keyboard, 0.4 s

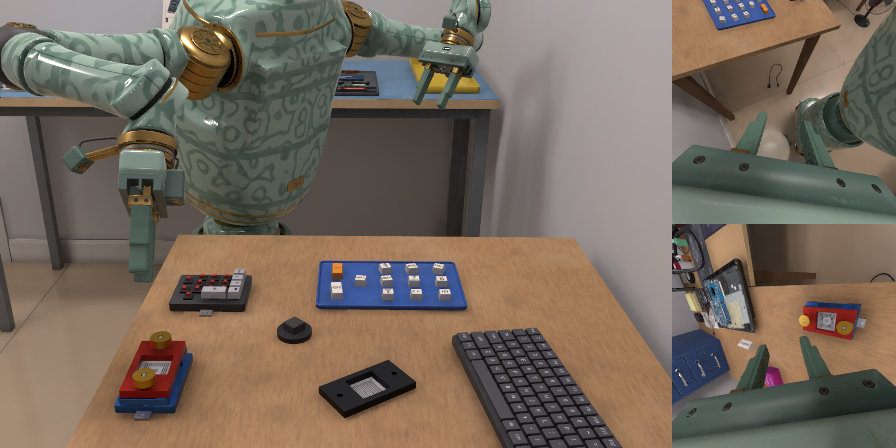R -219 368 725, 2 78 -63, -16 62 77, 44. L 192 353 1445, -42 76 -50, -77 0 64, 47. Base. Camera 531, 0 40 92, 100 0 0

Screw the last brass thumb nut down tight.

esc
